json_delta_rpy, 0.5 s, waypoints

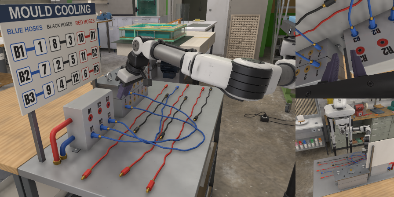R 839 145 158, 47 -10 -88, 23 97 1, 25. Base. Camera 424 891 489, 35 -85 -38, -93 -38 -2

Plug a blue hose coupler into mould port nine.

{"arm": {"position": {"x": -28.2, "y": -192.2, "z": 9.6}, "rotation": {"roll": -0.1, "pitch": -0.2, "yaw": -26.0}}}
